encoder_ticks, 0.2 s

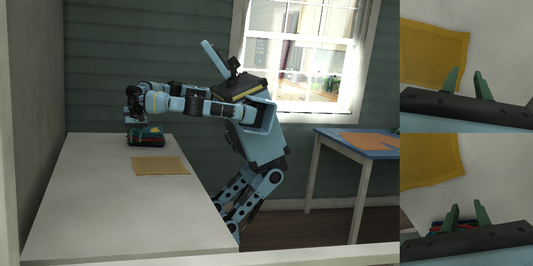R joints 122 13 -95 53 97 -90 -51, 647 -119 966, 0 1 -100, 100 2 0, 33. L joints 125 14 -102 55 103 -87 -49, 644 131 966, 0 0 -100, 100 2 0, 34. Torso joints 409. Base. Camera 755 1992 1514, -23 -94 -26, -97 21 8
3432,2191,970,2647,3149,1024,1467,33,3472,2208,886,2677,3215,1058,1493,34,409,0,0,2048

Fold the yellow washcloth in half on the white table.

3431,2192,971,2645,3149,1024,1465,33,3471,2204,886,2671,3215,1057,1492,34,409,-10,21,2061
